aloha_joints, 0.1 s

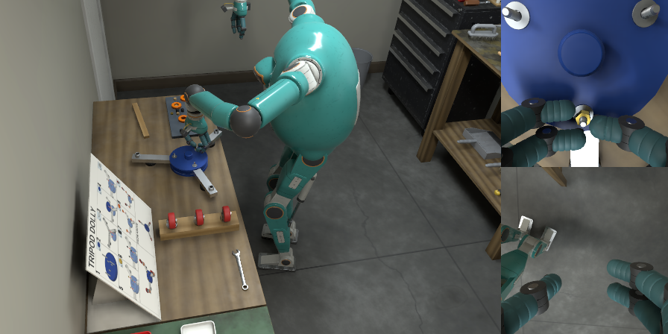R joints 71 97 -41 131 -68 96 -62, 307 -310 210, 0 0 -100, 47 -88 0, 40, tips 0 -29 145, 12 28 146, -12 28 146. L joints 65 85 -65 122 -93 77 26, 368 318 38, 0 0 -100, 89 -45 0, 6, tips 0 13 129, 12 -15 131, -12 -6 128. Torso joints 481. Base. Camera 47 1694 1187, 6 -75 -66, -99 -13 5
[1.128, 1.482, -1.135, 2.124, -1.629, 1.350, 0.453, 0.05, 0.000, 0.013, 0.129, 0.012, -0.015, 0.131, -0.012, -0.006, 0.128, 1.234, 1.694, -0.709, 2.288, -1.194, 1.669, -1.083, 0.31, 0.000, -0.029, 0.145, 0.012, 0.028, 0.146, -0.012, 0.028, 0.146, 0.481, 0.000, 0.000, 0.000]

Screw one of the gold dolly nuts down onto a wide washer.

[1.116, 1.467, -1.115, 2.111, -1.631, 1.367, 0.954, 0.06, 0.000, 0.013, 0.129, 0.012, -0.014, 0.132, -0.012, -0.011, 0.129, 1.233, 1.693, -0.711, 2.287, -1.195, 1.669, -1.084, 0.31, 0.000, -0.029, 0.145, 0.012, 0.027, 0.146, -0.012, 0.028, 0.146, 0.481, 0.000, 0.000, 0.000]
